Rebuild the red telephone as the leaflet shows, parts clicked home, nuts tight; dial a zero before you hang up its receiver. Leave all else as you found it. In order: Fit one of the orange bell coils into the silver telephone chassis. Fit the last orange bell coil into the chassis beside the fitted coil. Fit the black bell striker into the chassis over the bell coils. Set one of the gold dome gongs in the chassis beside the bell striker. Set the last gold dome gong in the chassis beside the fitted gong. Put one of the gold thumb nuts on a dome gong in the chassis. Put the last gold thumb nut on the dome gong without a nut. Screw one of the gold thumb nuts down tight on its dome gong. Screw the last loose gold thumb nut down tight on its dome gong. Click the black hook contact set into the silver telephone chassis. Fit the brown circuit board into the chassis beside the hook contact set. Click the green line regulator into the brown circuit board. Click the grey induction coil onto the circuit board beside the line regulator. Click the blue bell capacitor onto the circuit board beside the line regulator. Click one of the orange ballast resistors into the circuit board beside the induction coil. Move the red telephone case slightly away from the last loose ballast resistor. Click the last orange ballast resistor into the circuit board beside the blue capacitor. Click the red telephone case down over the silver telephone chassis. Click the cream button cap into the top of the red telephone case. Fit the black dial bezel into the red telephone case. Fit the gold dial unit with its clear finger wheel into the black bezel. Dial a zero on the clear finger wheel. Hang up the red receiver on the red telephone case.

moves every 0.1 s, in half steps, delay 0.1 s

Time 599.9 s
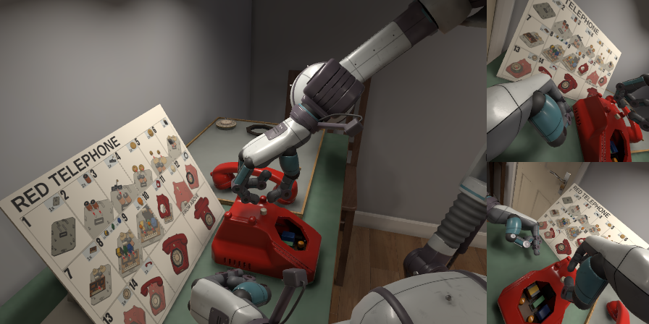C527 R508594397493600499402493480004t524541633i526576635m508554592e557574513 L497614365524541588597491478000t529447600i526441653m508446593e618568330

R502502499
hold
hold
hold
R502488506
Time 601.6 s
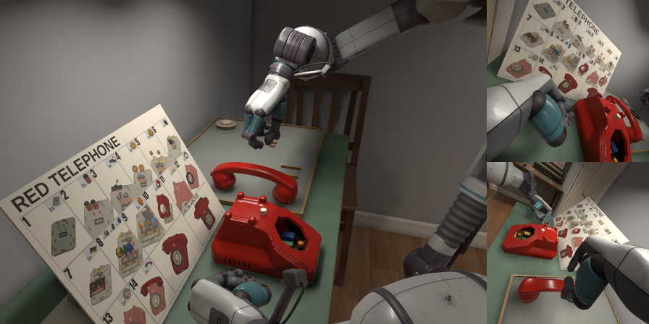C527 R511588456495600497438495422004t524541633i526576635m508554592e579544584 L497614365523541588597491478000t529447600i526441653m508446593e618568330

R502506620500448497500
R500506619500450497500
R499506617500450497500
R500508619500448497500
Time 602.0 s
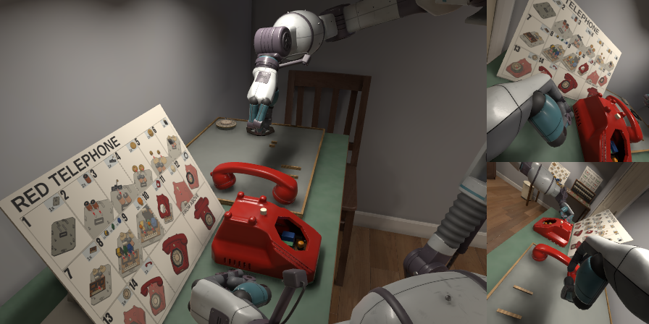C527 R511589481497600497473496404004t524541633i526576635m508554592e587523599 L497615365523541588597491478000t529447600i526441653m508446593e618568330

R502508625502446496500
R502508628503444498500
R502508628503442498500
R502508628503442498500
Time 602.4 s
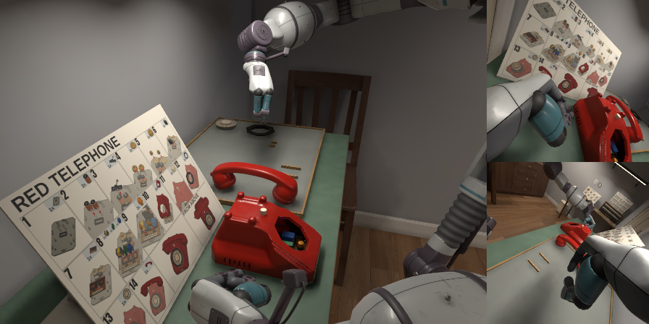C527 R512590507498600497513497401004t524541633i526576635m508554592e591514603 L497614365523541588597491478000t529447600i526441653m508446593e618568330

R503508629503444498500
R505512628503444498500
R505516628504444499500
R503524626504450499500
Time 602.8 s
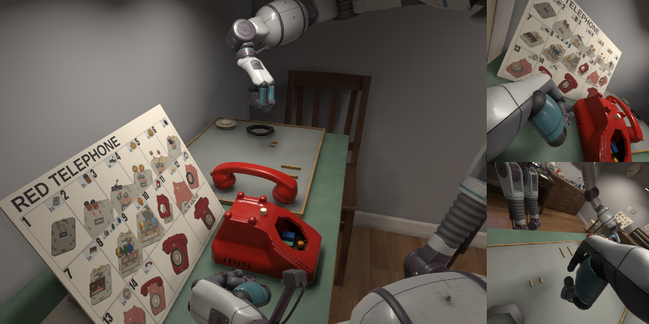C527 R513592534499600497552498415004t524541633i526576635m508554592e592512604 L497615365523541588597491478000t529447600i526441653m508446593e618568330

R504536621506460498500
R505554608506470498500
R504572584504482499500
R503576555
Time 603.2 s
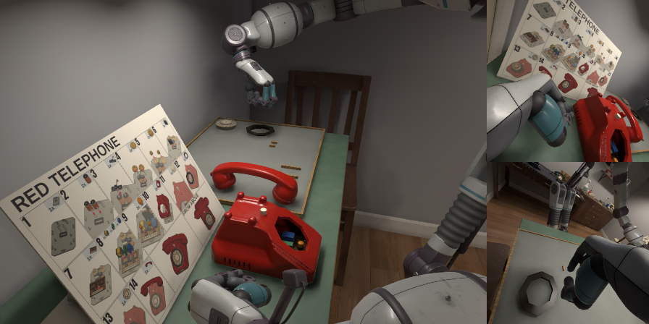C527 R514600559500600498573499432004t524541633i526576635m508554592e592514603 L497615365523541588597491478000t529447600i526441653m508446593e618568330

R502562526
R500538510
R501518502
hold
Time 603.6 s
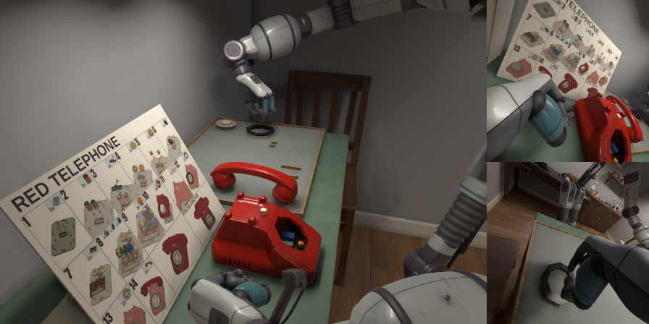C527 R514611564500600499574499433004t524541633i526576635m508554592e591519602 L497615365524541588597491478000t529447600i526441653m508446593e618568330

hold
hold
Rt500500501i500501502m500500501
Rt501492509i499511511m500501510
Rt500476518i498529519m498515539
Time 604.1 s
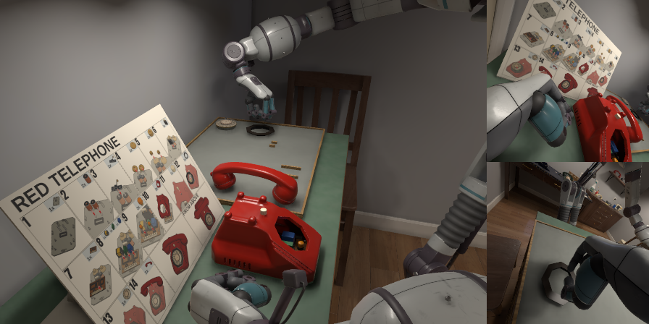C527 R514611564500600500574500433004t524541634i526577637m508554593e591519602 L497615365524541588597491478000t529447600i526441653m508446593e617568330

Rt500457519i501544516m498541556
Rt498456510i504540506m498565547
Rt498469501i505523499m499559524
Rt498486497i503509498m500536505
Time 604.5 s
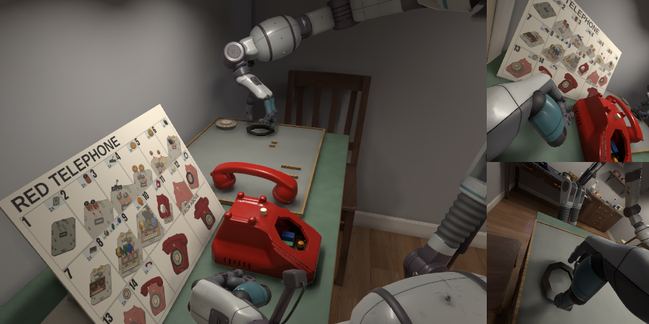C527 R514611564500600500574500433099t523495654i528624655m506604653e591519602 L497615365524541588597491478000t529447600i526441653m508446593e617568330

Rm500517500
hold
Rt500502501i500497501m500500499
R503510500499498498500t500502501i500498501m500498500
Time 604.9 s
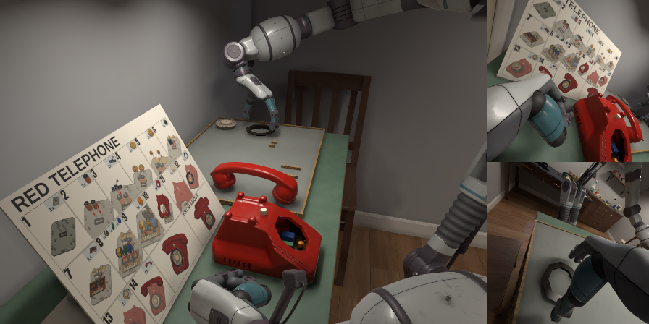C527 R514611564500600500574500433119t522487652i529629653m506630655e591519602 L497615365524541588597491478000t529447600i526441653m508446593e617568330

R503522500e494510495
R503530500502498499500
R500528500
R502522499
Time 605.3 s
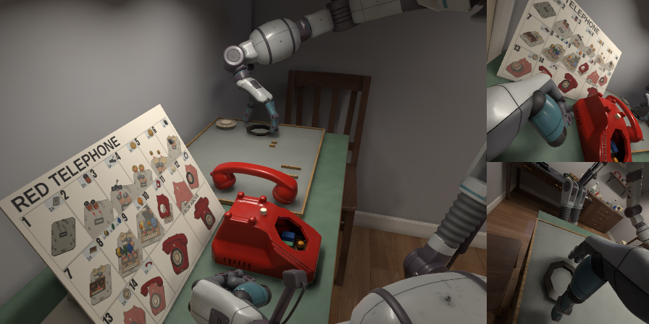C527 R515616564501600500575499434118t522489653i529627654m506627655e590522601 L497615365524541588597491478000t529447600i526441653m508446593e618568330

R501516502
R501508502
hold
Rt500502501m500499500
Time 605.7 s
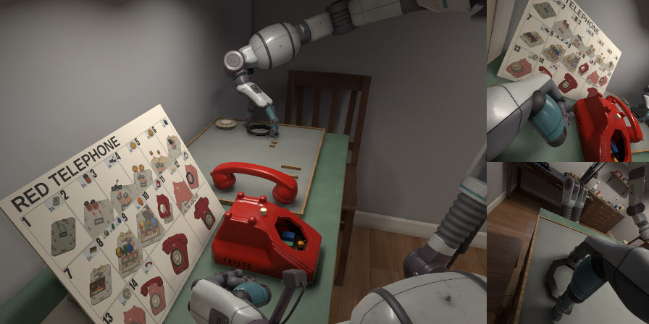C527 R515619564501600500575499434118t522489653i529627654m506627655e590524600 L497615365524541588597491478000t529447600i526441653m508446593e618568330

Rt500505501i501496500m500496500
Rt500505500m500495500
R500502500t499505500i500496500
Rt499504500i500496500m500495500
Rt500505500i500495500m500494500
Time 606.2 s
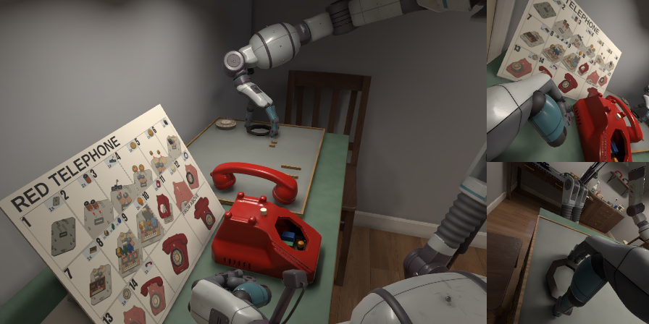C527 R515619564501600500575499434107t521496653i530622655m506625654e590524600 L497615365524541588597491478000t529447600i526441653m508446593e618568330

Ri500495500
Rt500499500i500501500m500494501
Rt500499500i500501500m500494500
hold
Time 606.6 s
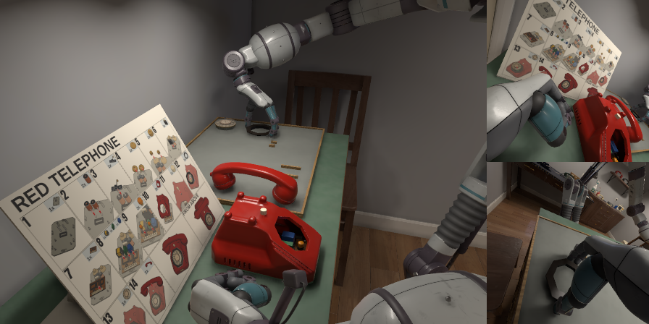C527 R515619564501600500575499434104t521496653i530620655m506621654e590524600 L497615365524541588597491478000t529447600i526441653m508446593e618568330

Rm500495500
Rt500503500i500499500m500499500
Rt500509501i500495501m500497501
Rt500514502i500492502m500495501
Rt500515502i500491502m500494501
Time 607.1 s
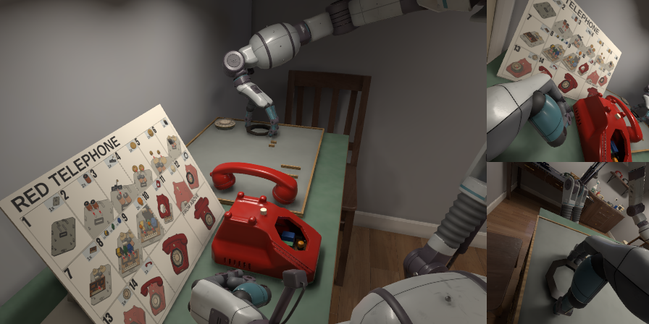C527 R515619564501600500575499434101t522498653i530619655m506619654e590524600 L497615365524541588597491478000t529447600i526441653m508446593e618568330

Ri500490501m500493500
Rt500514501
R500500500
R500496500
hold
R500496500
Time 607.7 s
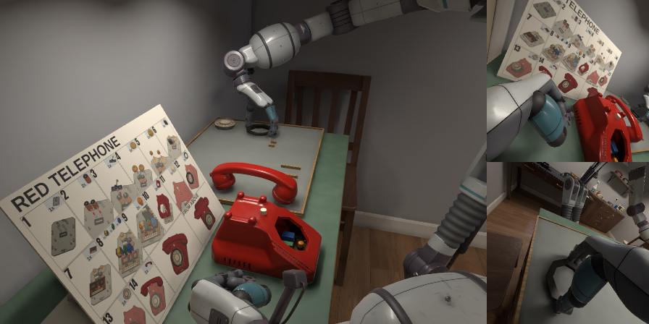C527 R515618564501600500575499434099t521498653i530617655m506618654e590523601 L497615365524541588597491478000t529447600i526441653m508446593e618568330

R500498500
hold
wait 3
R500498500
hold
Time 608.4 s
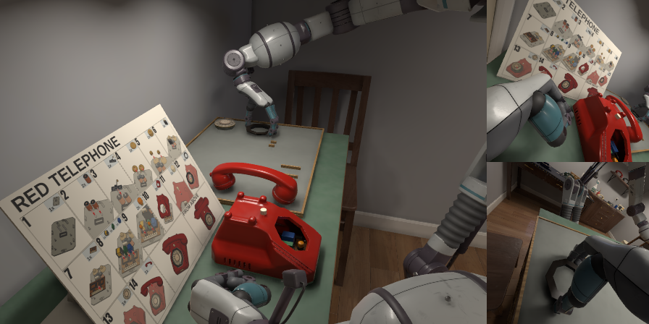C527 R515618564501600500575499434099t521498653i530617655m506618654e590523601 L497615365524541588597491478000t529447600i526441653m508446593e618568330

hold
hold
R500490500
R500480500
R500468497
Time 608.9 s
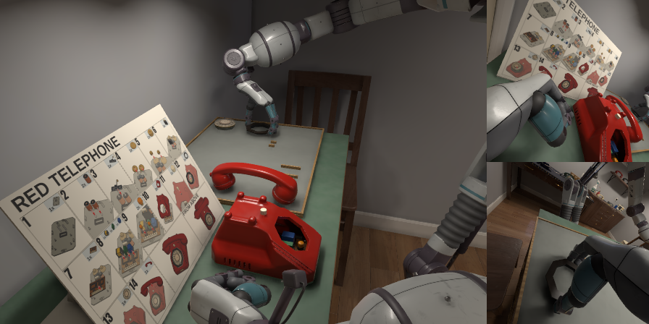C527 R515616564501600500575500434099t521498653i530617655m506618654e591521601 L497615365524541588597491478000t529447600i526441653m508446593e618568330

R501458492
R503444470
R507438445498500501500
R510444418498502504500
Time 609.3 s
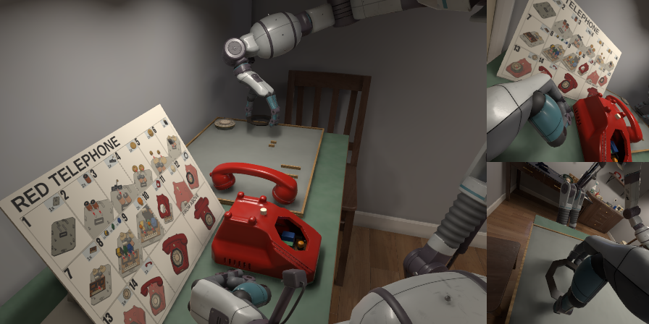C527 R516604558500600500575500434099t521498653i530617655m506618654e591515603 L497615365524541588597491478000t529447600i526441653m508446593e618568330

R513456399498504504500
R514472388498506507500
R516486384497508510500
R516492384497508512500
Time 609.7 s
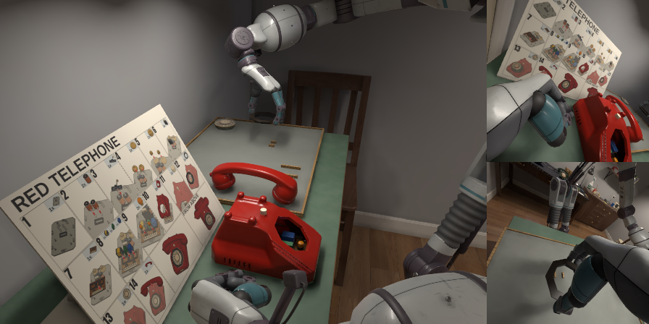C527 R518598535495600500572504431099t521498653i530617655m505618654e591515603 L497615365524541588597491478000t529447600i526441653m508446593e618568330

R515494382498508514500e490520490
R517494381498508514500
R517494381497508512500
R517496381498508511500
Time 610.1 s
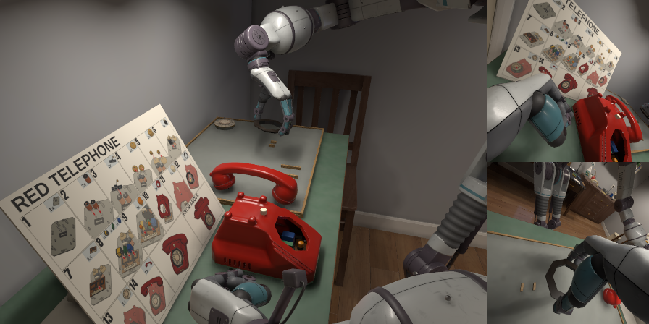C527 R521596509485599501567511426099t521498653i530617655m505618654e588522600 L497615365524541588597491478000t529447600i526441653m508446593e617568330

R515496382499508513500
R515496382498508514500
R515496382499508513500
R517496381499508513500
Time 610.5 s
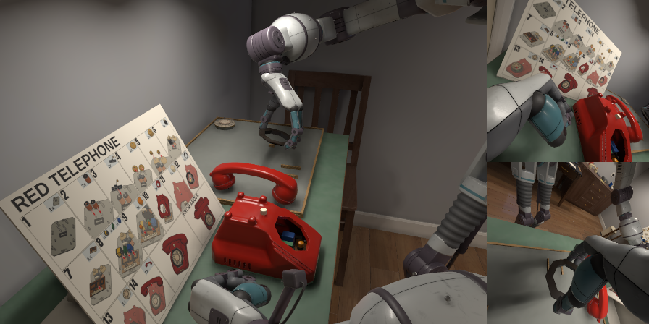C527 R524595484476597503561518423099t521498653i530617655m506618654e582536591 L497615365524541588597491478000t529447600i526441653m508446593e617568330

R517496381499508513500
R516496384499508513500
R515496382499508513500
R515496382502508513500
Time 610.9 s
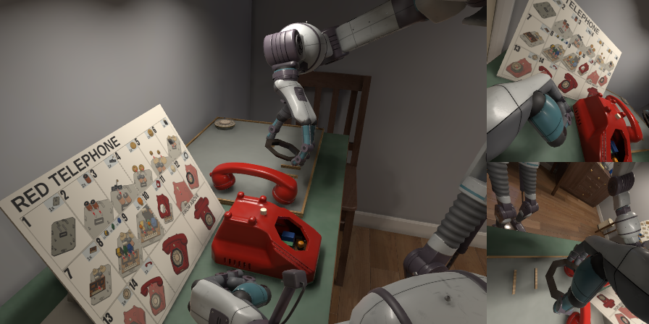C527 R527594459467594505554523419099t521498653i530617655m505618654e573551575 L497615365524541588597491478000t529447600i526441653m508446593e617568330

R516496384502508513500
R517494381502508513500
R517496381502508513500
R515496382502508513500
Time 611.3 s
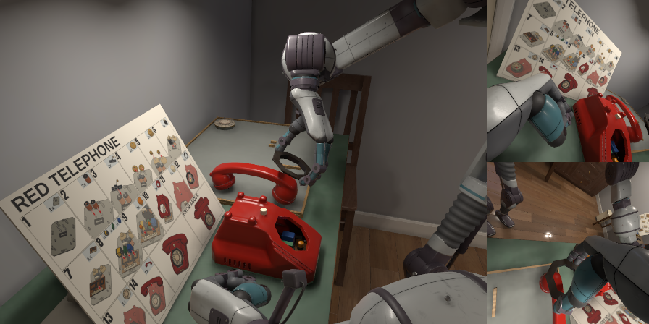C527 R530593433458590510546531416099t521498653i530617655m505618654e564563552 L497615365524541588597491478000t529447600i526441653m508446593e617568330

R516496384502508513500
R515498382501506512500
R511504383502506509500
R504514388502504506500
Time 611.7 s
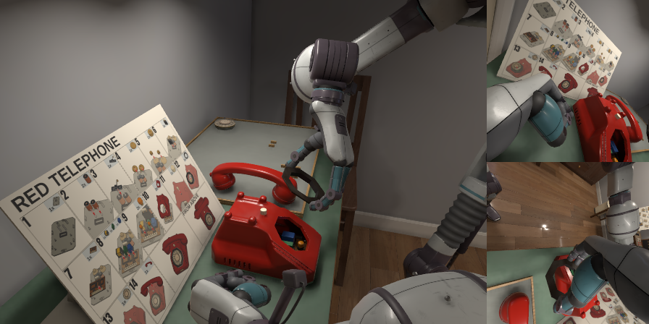C527 R533593408452587515538536415099t521498653i530617655m505618654e557570526 L497615365524541588597491478000t529447600i526441653m508446593e617568330

R497524398502502506500
R487534425
R481540454t501515501i499492500
R481534481
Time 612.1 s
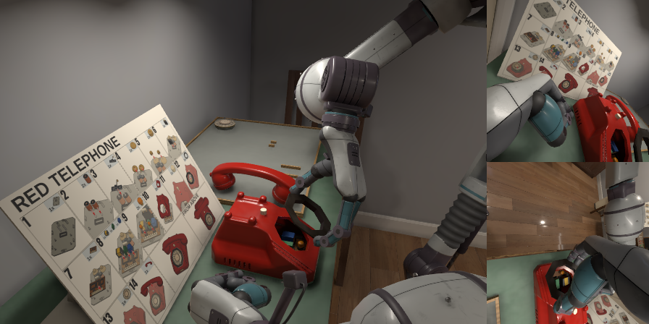C527 R531599391450585517536538415099t521498653i530617655m505618654e556573509 L497615364524541588597491478000t529447600i526441653m508446593e617568330

R485526496
R490518503
R494512505
R497506502
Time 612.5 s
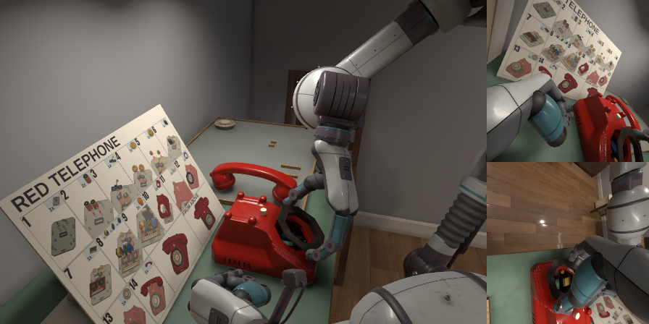C527 R528603390450585516536537415099t522498653i529618654m505618654e557573509 L497615365524541588597491478000t529447600i526441653m508446593e617568330

hold
hold
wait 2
R498500501498500504500
R496502501498498507500
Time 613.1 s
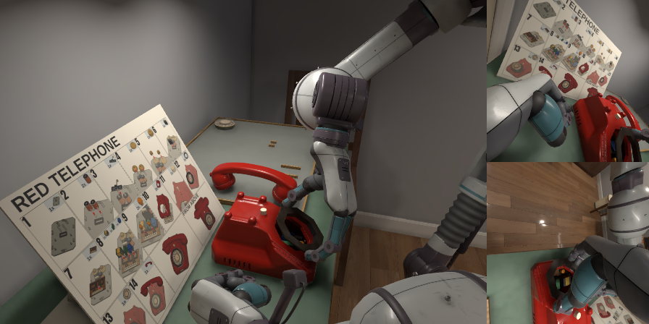C527 R528604390450585516536537415099t522498653i529618654m505618654e557573510 L497615365524541588597491478000t529447600i526441653m508446593e617568330

R496502501498498507500
R496502501498498504500
hold
hold
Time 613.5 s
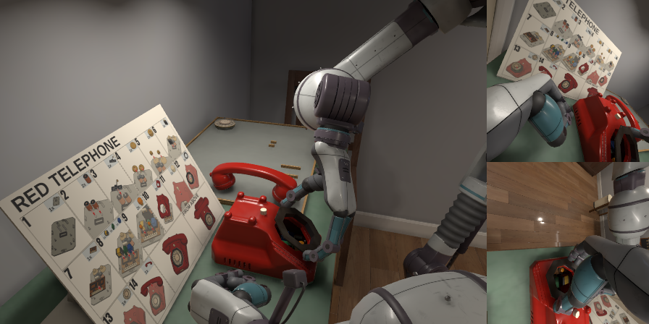C527 R527604391446583514536537414099t522498653i529618654m505618654e557574511 L497615365524541588597491478000t529447600i526441653m508446593e617568330

hold
Rt499515501m501494500
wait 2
R498502501
R494504502
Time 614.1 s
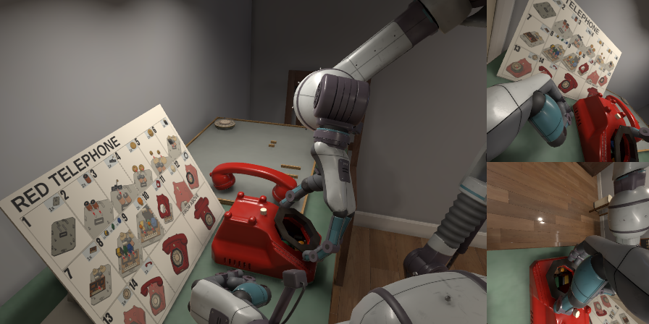C527 R527604391446583514536537414099t521498653i529618654m506618654e557574511 L497615365524541588597491478000t529447600i526441653m508446593e617568330

R494508502
R494508502
hold
hold
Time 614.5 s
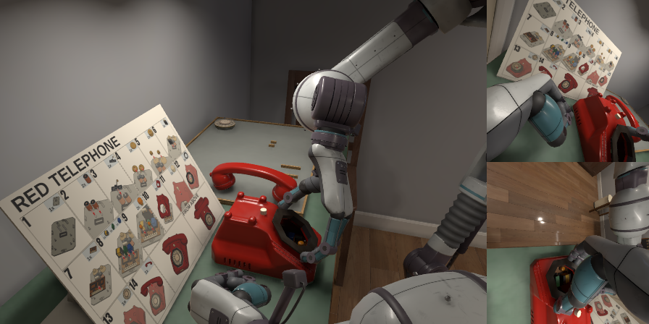C527 R526605391446583514536537414099t521498653i530618654m506618654e557574512 L497615365524541588597491478000t529447600i526441653m508446593e617568330

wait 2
Rt500511501i500494501m500496500
Rt500504500i500498500m500498500
Rt500499500i500501500m500501500
hold
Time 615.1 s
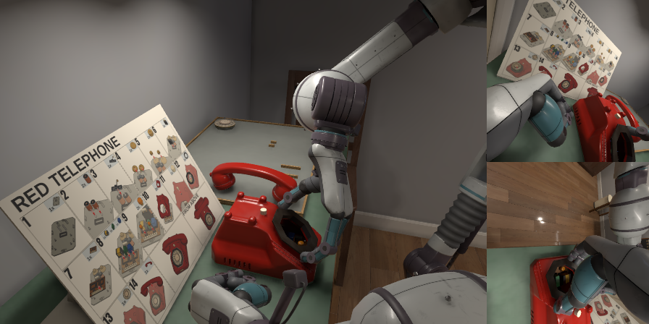C527 R526605391446583513536537414101t521497653i530618654m506618654e558574512 L498615365524541588597491478000t529447600i526441653m508446593e617568330

Rt500499500i500501500m500501500
Ri500501500m500502500
Rt500497500i500503500m500504500
Rt500493500i500507500m500508500
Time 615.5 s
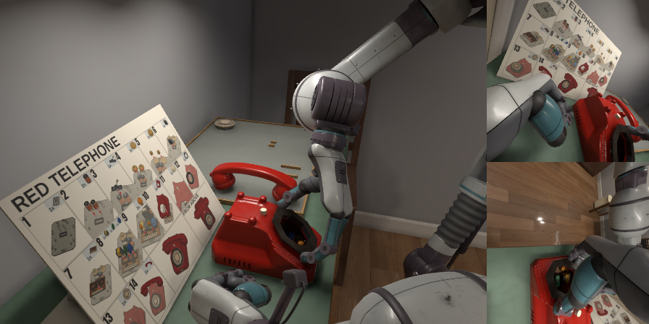C527 R526605391446583513536537414104t521496653i530620654m506620654e558574512 L497615365524541588597491478000t529447600i526441653m508446593e617568330

Rt500492499m500510500
Rt501493498m500509500
Rm500506501
Rt502499500m500499501
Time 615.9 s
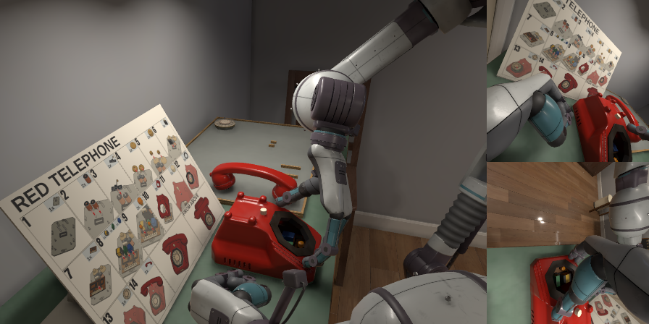C527 R526605391446583514536537414119t521488652i530627654m506630654e558574512 L497615365524541588597491478000t529447600i526441653m508446593e617568330

Rt501500500m500496500
Rt500502501i500499501
Rm500496500
Rt499502501
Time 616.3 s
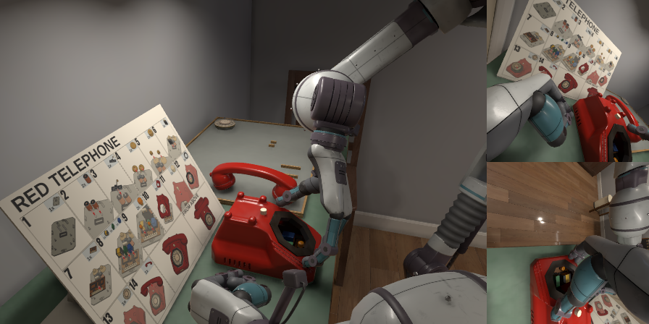C527 R526605391446583513536537414119t522488652i530626655m506628654e558574512 L497615365524541588597491478000t529447600i526441653m508446593e617568330

hold
R500500500t499504501m500497501
R509488498t499506501i500497500m500494501
R518472497
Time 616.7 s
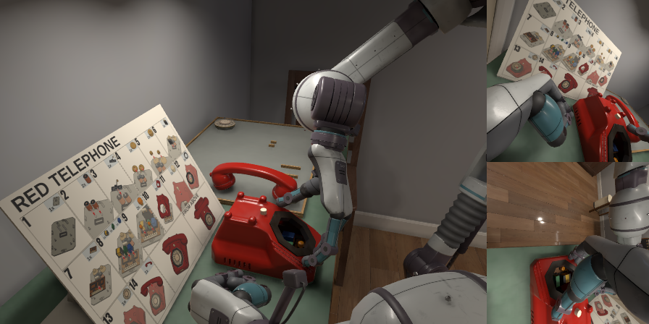C527 R526604391446583514536537414113t521491653i530625655m506625655e557574512 L497615365524541588597491478000t529447600i526441653m508446593e617568330

R528446501i500498499m500496499
R537428513500502500500i500497500m500497500
R528430541i500496500m500498500
R513442572500504497500i500497500
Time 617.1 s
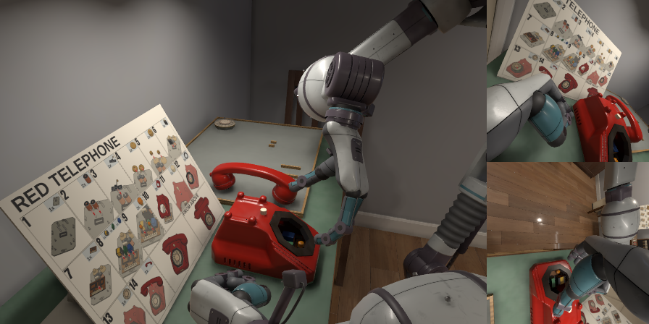C527 R533591394446583514535537414104t521495654i530620655m506620655e555571513 L497615364524541588597491478000t529447600i526441653m508446593e617568330

R492462600500508493500t500501499
R476480617498512491500t501500500
R465496625497516490500t500506501i500496501m500497500
R462504624496518488500t500501500i501500500m500499500
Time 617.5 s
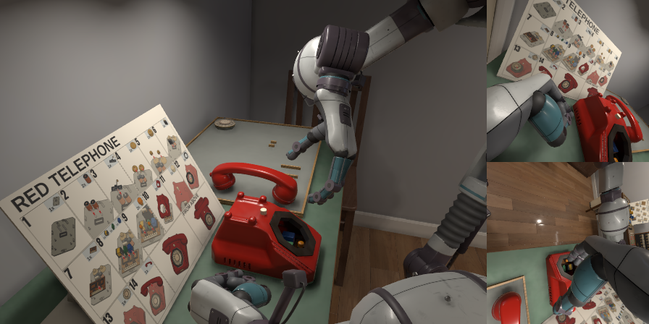C527 R529586418452586516530533411102t521496654i530618655m506619655e558567535 L497615365524541588597491478000t529447600i526441653m508446593e617568330

R460506621495518486500t500502500i500498500
R460506621495518486500t500506501i500496501m500498500
R460508621495518489500t500499500i500502500m500501500
R460508621495520489500t500498499
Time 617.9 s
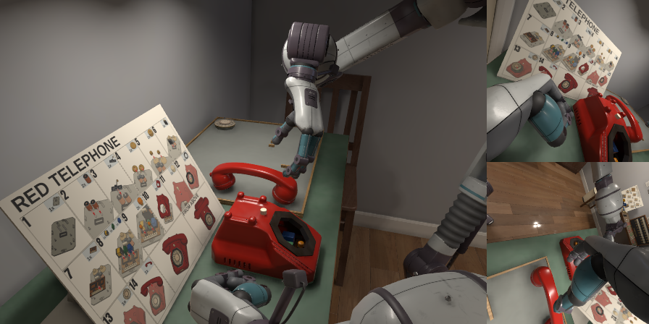C527 R521588444462591517521527406095t521501655i530615656m506617655e567559561 L497615365523541588597491478000t529447600i526441653m508446593e618568330

R460508621495520489500
R460506621495518489500
R460508621493518490500
R460508621493518490500
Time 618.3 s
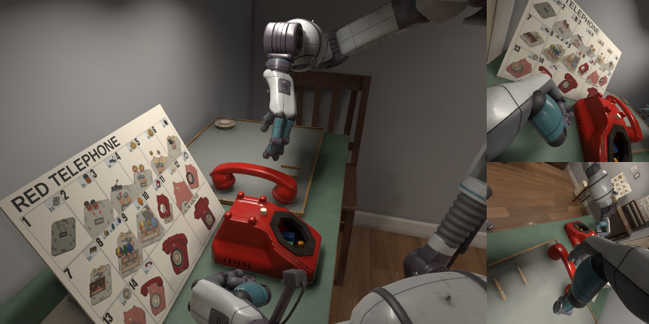C527 R513589471472595517509520403101t521497653i530619655m506619655e578547582 L497615365523541588597491478000t529447600i526441653m508446593e618568330

R461508623492518489500
R460506621492518489500
R460508621493518490500
R460508621491520492500
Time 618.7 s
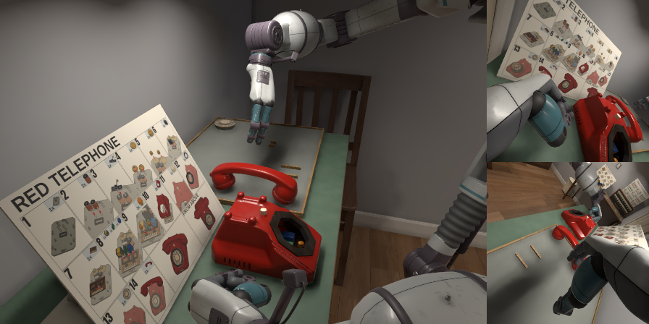C527 R505591497482597514498514401101t521497653i530619655m506619655e588531597 L497615365523541588597491478000t529447600i526441653m508446593e618568330

R461508623491520492500
R461508623491518492500
R461508623491518492500
R460508624491518492500
